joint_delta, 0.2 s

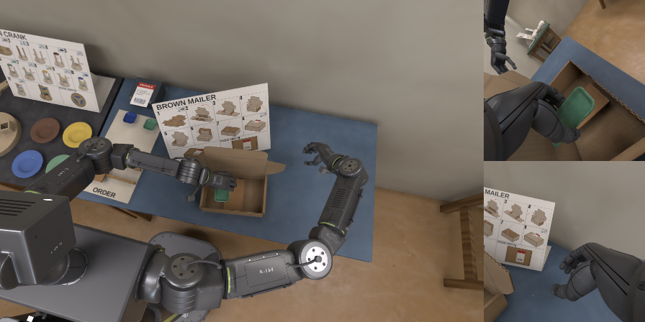R joints 50 66 -49 57 123 -64 -33, 548 -462 190, -7 50 -86, 97 25 7, 28, tips 13 19 104, 18 60 105, 4 60 105, -10 60 103, -23 62 92. L joints 60 2 -89 94 46 -57 11, 386 -193 105, 13 3 -99, -15 99 1, 47, tips 13 -10 104, 17 -70 105, 3 -69 106, -11 -70 102, -23 -66 92. Torso joints 783. Base. Camera 133 -323 1098, 35 8 -93, 25 -97 1

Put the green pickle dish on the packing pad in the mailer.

R499501500503500502501501t500501500i500500500m500500500r500500500l500500500 L498422499397503523481485t499492499i500502500m500506499r501501500l500499500 B500500500
